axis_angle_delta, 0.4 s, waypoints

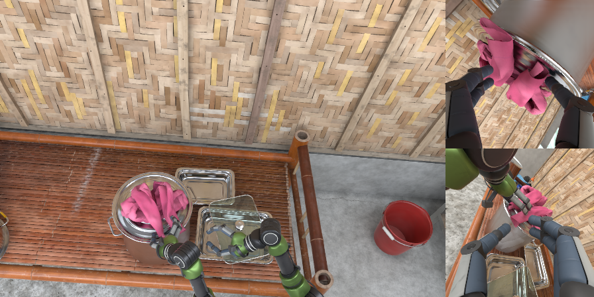R 436 351 404, 30 90 -31, 74 -2 67, 30, tips 0 -24 146, 12 23 146, -12 23 147. L 498 537 325, 85 23 -47, -47 74 -49, 86, tips 0 52 145, 12 -51 147, -12 -51 146. Camera -176 384 1783, 60 -3 -80, 4 -100 7

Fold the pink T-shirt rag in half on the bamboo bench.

right position: 0.0 0.0 0.0; thumb: 0.0 0.0 0.0; index: 0.0 0.0 0.0; middle: 0.0 0.0 0.0
left position: 0.6 -0.8 0.1; rotation: -0.93 -0.14 0.33 1.6; gripper: 8.7; thumb: 0.0 0.1 0.0; index: 0.0 0.0 0.0; middle: 0.0 -0.1 0.0
